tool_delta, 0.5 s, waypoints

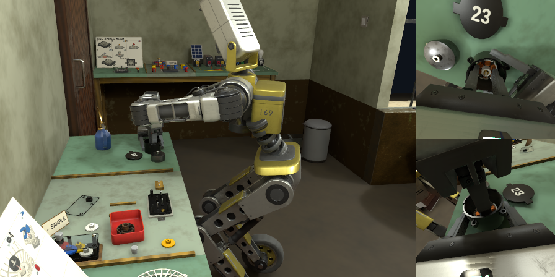R -232 607 1508, 24 34 -91, -97 0 -26, 72. L -230 593 1504, 0 100 0, -46 -1 89, 28. Base. Camera 627, 1 35 94, 100 -2 0

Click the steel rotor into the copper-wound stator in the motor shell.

R499500500500500500487 L503484461500500500499 B500500500
